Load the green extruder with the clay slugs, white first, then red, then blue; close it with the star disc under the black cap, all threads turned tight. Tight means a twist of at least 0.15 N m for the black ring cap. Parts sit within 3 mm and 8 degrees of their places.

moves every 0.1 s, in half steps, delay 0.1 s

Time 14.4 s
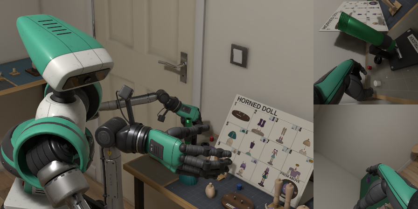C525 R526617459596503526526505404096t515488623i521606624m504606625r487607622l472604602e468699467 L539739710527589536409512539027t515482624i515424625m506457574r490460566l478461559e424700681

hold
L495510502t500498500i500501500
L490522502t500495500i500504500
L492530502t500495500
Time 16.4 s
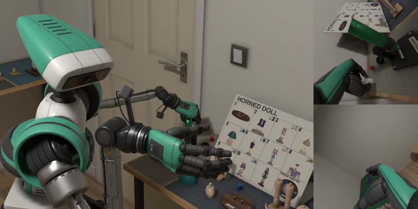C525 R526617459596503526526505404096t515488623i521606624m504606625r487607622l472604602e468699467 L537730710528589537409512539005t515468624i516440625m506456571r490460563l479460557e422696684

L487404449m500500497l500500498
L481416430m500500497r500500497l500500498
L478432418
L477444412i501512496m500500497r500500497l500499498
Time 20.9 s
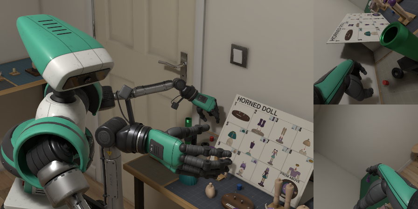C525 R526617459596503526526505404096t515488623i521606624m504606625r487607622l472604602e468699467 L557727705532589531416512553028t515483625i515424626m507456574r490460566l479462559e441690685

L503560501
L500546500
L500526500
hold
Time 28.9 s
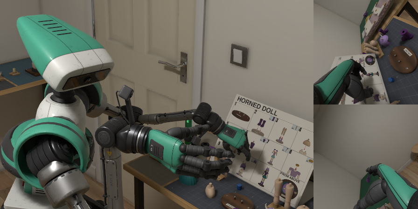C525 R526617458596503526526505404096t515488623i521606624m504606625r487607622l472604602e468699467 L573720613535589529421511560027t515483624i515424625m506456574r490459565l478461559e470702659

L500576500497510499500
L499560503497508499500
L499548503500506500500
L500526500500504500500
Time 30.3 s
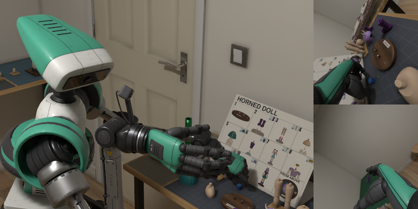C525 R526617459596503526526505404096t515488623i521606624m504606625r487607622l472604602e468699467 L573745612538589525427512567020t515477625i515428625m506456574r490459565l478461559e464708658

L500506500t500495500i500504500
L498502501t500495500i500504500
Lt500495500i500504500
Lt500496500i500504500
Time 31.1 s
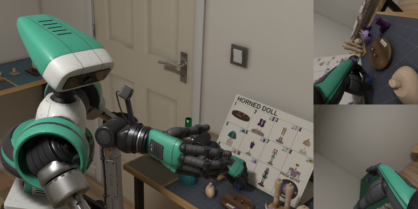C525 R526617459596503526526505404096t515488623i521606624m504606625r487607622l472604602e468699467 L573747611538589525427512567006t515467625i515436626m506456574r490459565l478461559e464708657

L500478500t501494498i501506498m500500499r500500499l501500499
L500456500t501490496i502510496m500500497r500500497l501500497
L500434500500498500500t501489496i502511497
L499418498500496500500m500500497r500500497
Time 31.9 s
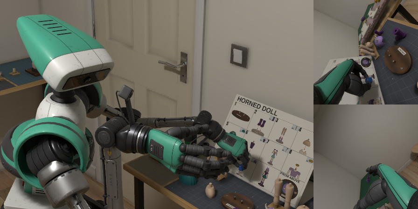C525 R526617459596503526526505404096t515488623i521606624m504606625r487607622l472604602e468699467 L572720612538589527425513564004t516466624i516438625m506456569r491460560l480461555e469701660

L466424551500494500500
L453446570500494500500m500500497r500499498l500499498
L447468581501494502500
L445484587501494502500m500500497r500499499l500499499
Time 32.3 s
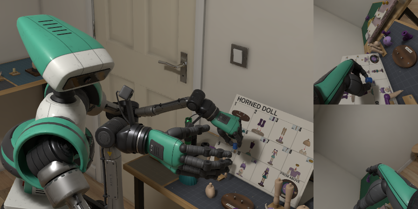C525 R526617459596503526526505404096t515488623i521606624m504606625r487607622l472604602e468699467 L565705624537589528422513561004t516466624i516438625m506456566r490459558l479460552e463697671

L443492588
L441492588498494501500m500499498r499499499l500499499
L442492590e413448564
L442494590501494502500
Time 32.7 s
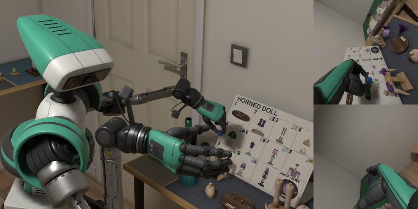C525 R526617459596503526526505404096t515488623i521606624m504606625r487607622l472604602e468699467 L552703643535589529419513558004t516466624i516438625m506455563r490458557l478459551e445689684

L444492585501494502500
L447492577e423472524
L449492576500496500500e431524499
L448496583501494502500
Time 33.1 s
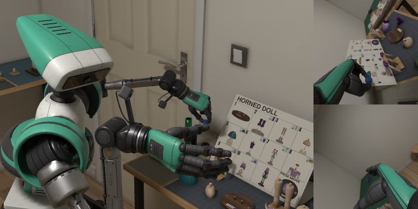C525 R526617459596503526526505404096t515488623i521606624m504606625r487607622l472604602e468699467 L541702660534589530418513555004t516466624i516438625m506455563r490458556l478459551e428684690

L453496579501494502500
L456500568501494502500
L466506551
L478512534501496502500
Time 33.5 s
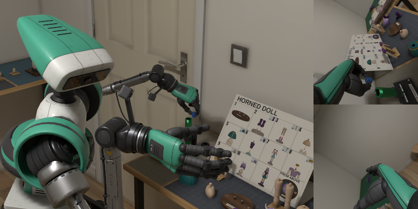C525 R526616459596503526526505404096t515488623i521606624m504606625r487607622l472604602e468699467 L531701675533589531416513552004t516466624i516438625m506455563r490458556l478459551e419692686

L489512520
hold
hold
hold
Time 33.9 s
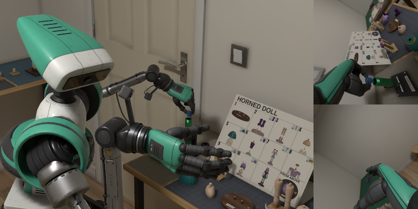C525 R526617459596503526526505404096t515488623i521606624m504606625r487607622l472604602e468699467 L529703679532589532415513551004t516466624i516438625m506455563r490458556l478459551e417694685

hold
L498510501502500499500
L496518500504500498500
L497518499
L500514500502500499500
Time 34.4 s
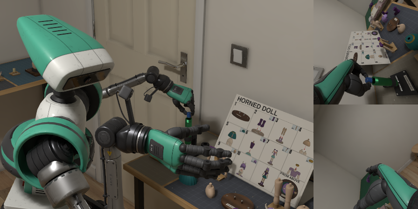C525 R526617459596503526526505404096t515488623i521606624m504606625r487607622l472604602e468699467 L529705679533588533415513551004t516466624i516438625m506455563r490458556l478459551e416695684

L500512500
L500510500
hold
hold
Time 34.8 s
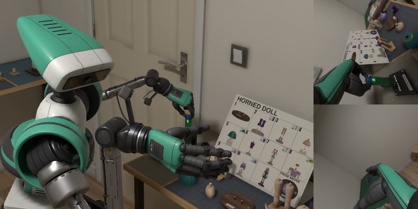C525 R526617459596503526526505404096t515488623i521606624m504606625r487607622l472604602e468699467 L529707679533588534415512551004t516466624i516438625m506455563r490458556l478459551e415696684

L500500500
hold
Lt501490497r500499499l500499500
Lt500496500i500503500m500500501
Lt499512503i499488502m500500502r500500501
Lt499531503i499470502m500501507r500500503l501501502
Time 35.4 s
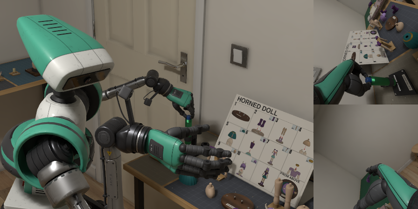C525 R526617459596503526526505404096t515488623i521606624m504606625r487607622l472604602e468699467 L529707679533588534415512551005t515466624i516437626m506455563r490457556l478458551e415696684

Lt499537500i499465500r500502507l500501503
Lt501535496i501470496m500502508r500501505l501502507
Li501484496m500500506
Lm500500504r500500502
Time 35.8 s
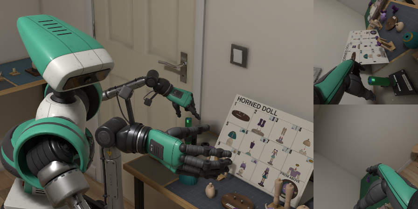C525 R526617459596503526526505404096t515488623i521606624m504606625r487607622l472604602e468699467 L529708679533588534415512551063t515506625i515399625m506457571r490459562l479460556e415696683

Lt500504499i500497499r500500502l500501502
Lr500500502
Lr500500502
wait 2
Lr500501501
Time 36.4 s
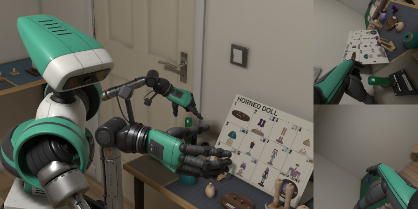C525 R526617459596503526526505404096t515488623i521606624m504606625r487607622l472604602e468699467 L529708679533588534415512551072t515512623i515394624m506456574r490460566l478461559e415696683

hold
L498494501t500497501i500509502
L500472500498496501500t500492502i500515502
L500446500495490502500t500489501i500517496
L500426500490484502500t500489501i500512492
L500414500488478503500t500491498i500511484
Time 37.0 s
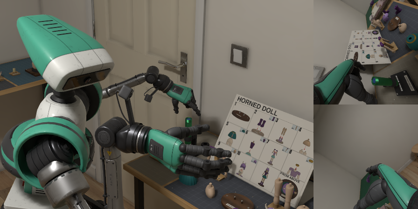C525 R526617459596503526526505404096t515488623i521606624m504606625r487607622l472604602e468699467 L529700679531589533412513547054t516503625i515412623m506456574r490460566l478461559e419692686

L502408499486476504500t500491493i501511486
L502406499486476502500t500489486i501510491
L500406500486476502500t500489484i500503497
L499410498486476504500t500488488i500504500
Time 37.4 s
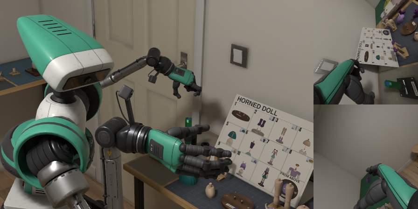C525 R526617459596503526526505404096t515488623i521606624m504606625r487607622l472604602e468699467 L529681679524593529406515529034t516489615i516425608m506456574r490460566l478461559e426680692

L493434485486476504500t499497499i500502500
L486466474486476502500t500499502i501505499m500500498r500500499l501499499
L483516468486476502500t500498499i500501500m500500501r500500501l501500500
L484560470486476504500t501499496m500500501r500500501e490532493
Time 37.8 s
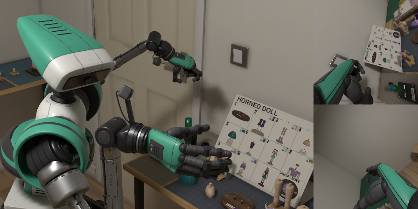C525 R526617459596503526526505404096t515488623i521606624m504606625r487607622l472604602e468699467 L527670675517596522402515510026t515484610i517429607m506456573r490460565l479461559e429672693

L484582470486476504500r500500501l500500501e482542490
L484584470486476504500t501497499
L482584471486476502500t500498500i500502500m500500499r500500499
L483584473486478502500t500496500i501504499m500500497r500500497l500500498
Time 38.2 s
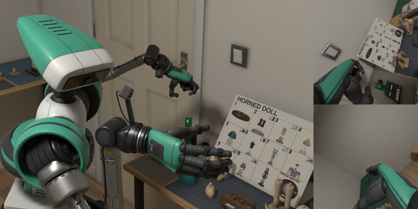C525 R526617459596503526526505404096t515488623i521606624m504606625r487607622l472604602e468699467 L523687668511598515401512491023t517481606i517428608m506456575r490460566l479461560e425682691

L485584472486478504500i500499500m499500500r500500499l501500500
L484584470486476504500i500498500m500500501r500500501l500500501
L484584470486476504500l500500501
L485582472488478503500e481522487
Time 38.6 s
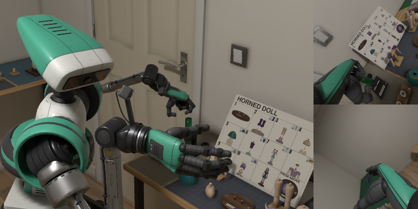C525 R526617459596503526526505404096t515488623i521606624m504606625r487607622l472604602e468699467 L520703662507600507403509475020t516478606i517429607m506456574r490460565l479461559e422688688

L484582470492486502500e477520488
L482584471
L482586471
L484582470
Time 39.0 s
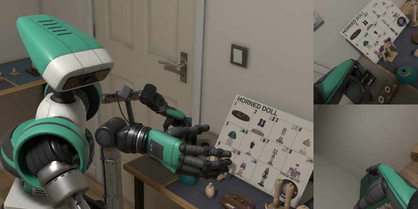C525 R526617459596503526526505404096t515488623i521606624m504606625r487607622l472604602e469699467 L516723655505600501407505464020t516477606i517428607m506456574r490460566l479461560e415694684

L486576474
L488568479
L492556486
L495544494e493504494
